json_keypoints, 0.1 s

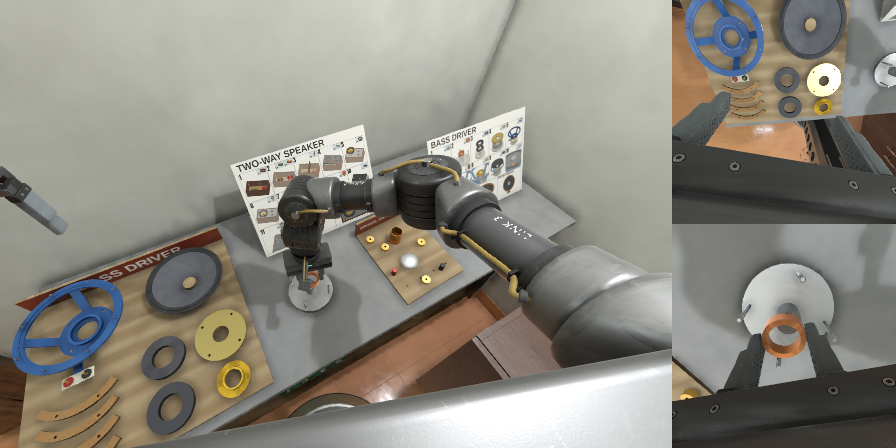R 477 5 82, 0 -1 -100, -10 99 -1, 45. L 433 419 439, 0 0 -100, 0 -100 0, 110. Base. Camera 124 -10 763, 61 -9 -79, -15 -99 0
{"right": {"points": [476.7, 5.7, 201.6, 480.4, -27.2, 81.8, 473.7, 37.1, 81.4]}, "left": {"points": [433.1, 419.0, 558.7, 433.1, 353.9, 438.7, 433.1, 483.9, 438.6]}, "base": [0.0, 0.0, 0.000]}

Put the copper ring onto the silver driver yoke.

{"right": {"points": [474.4, 10.2, 200.6, 477.8, -16.8, 80.5, 471.8, 37.7, 80.6]}, "left": {"points": [433.2, 417.6, 558.9, 433.1, 352.6, 438.9, 433.2, 482.6, 438.9]}}
